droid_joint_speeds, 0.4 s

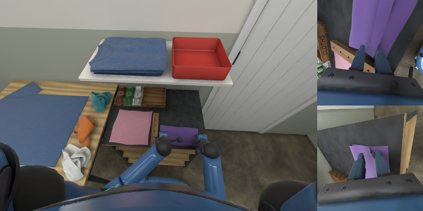R joints 0 -25 125 0 -65 -90, 405 -217 30, 56 0 -83, -83 0 -56, 26. L joints -48 -8 111 -25 -79 137, 411 -10 29, 56 -1 -83, -83 0 -56, 26. Torso joints 619. Head 3 54. Camera 103 4 794, 58 3 -81, 5 -100 0

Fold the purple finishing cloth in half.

[0.00, -0.05, 0.12, 0.00, -0.07, 0.00, 0.72, -0.05, -0.03, 0.12, -0.01, -0.10, 0.00, 0.72, 0.000, 0.00, 0.00]
